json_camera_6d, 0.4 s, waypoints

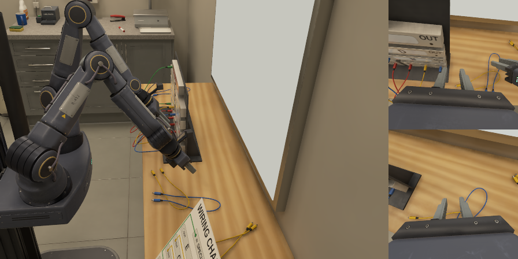R -16 149 1356, 47 55 69, 53 46 -72, 30. L -116 -27 1458, 60 64 48, 13 52 -85, 30. Base. Camera 950, 4 -86 -51
{"right": {"position": [-0.016, 0.149, 1.356], "rotation": [0.708, -0.702, 0.078, 0.530, 0.455, -0.715], "gripper": 0.030}, "left": {"position": [-0.116, -0.027, 1.458], "rotation": [0.788, -0.573, -0.226, 0.132, 0.515, -0.847], "gripper": 0.030}, "base": [0.000, 0.000, 0.000]}

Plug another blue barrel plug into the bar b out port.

{"right": {"position": [-0.016, 0.149, 1.356], "rotation": [0.711, -0.700, 0.072, 0.522, 0.456, -0.720], "gripper": 0.030}, "left": {"position": [-0.115, -0.027, 1.458], "rotation": [0.786, -0.575, -0.226, 0.133, 0.514, -0.847], "gripper": 0.030}, "base": [0.020, -0.050, -0.001]}
